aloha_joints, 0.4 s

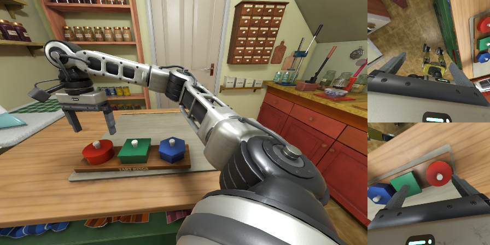R joints 103 39 -84 79 -80 105 -73, 504 -217 173, 0 4 -100, 90 43 1, 110. L joints 167 11 -147 59 -17 115 -156, 366 170 456, 0 0 -100, 0 -100 0, 110. Torso joints 463. Base. Head -59 30. Camera 86 -78 387, 44 -75 -49, -86 -51 0
[2.918, 0.183, -2.566, 1.023, -0.302, 2.005, -2.728, 1.00, 1.800, 0.685, -1.463, 1.385, -1.403, 1.826, -1.274, 1.00, 0.463, 0.000, 0.000, 0.000, -1.034, 0.517]

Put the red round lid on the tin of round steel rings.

[2.918, 0.183, -2.566, 1.021, -0.302, 2.007, -2.729, 1.00, 1.825, 0.709, -1.475, 1.436, -1.370, 1.836, -1.242, 1.00, 0.463, 0.000, 0.000, 0.000, -1.033, 0.517]
